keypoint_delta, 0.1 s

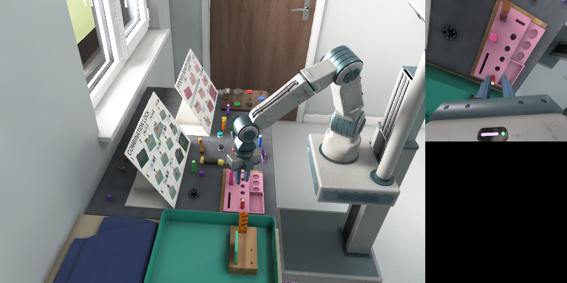R 104 876 905, -1 100 -1, 91 1 41, 23. Base. Camera 1005, 0 61 79, 100 0 0

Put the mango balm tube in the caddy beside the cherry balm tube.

R493503557502500499502500499 B500500500
